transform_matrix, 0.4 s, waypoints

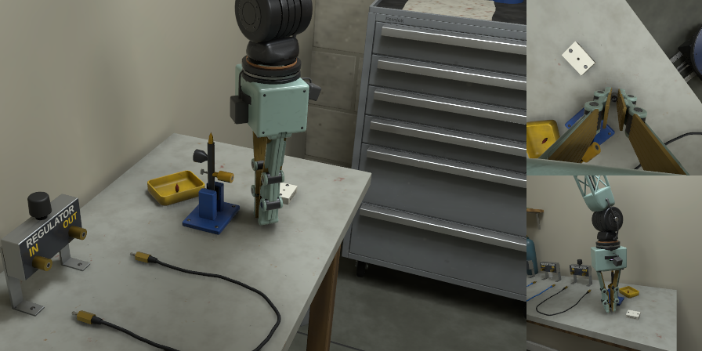R 688 -393 31, 0 0 -100, -65 76 0, 12. Camera 373 479 606, 30 -82 -48, -93 -36 3
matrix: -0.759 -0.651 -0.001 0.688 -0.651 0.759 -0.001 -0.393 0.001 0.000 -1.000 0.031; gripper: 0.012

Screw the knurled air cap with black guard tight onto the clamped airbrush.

matrix: -0.475 -0.880 0.001 0.710 -0.880 0.475 0.003 -0.387 -0.004 0.001 -1.000 0.146; gripper: 0.000
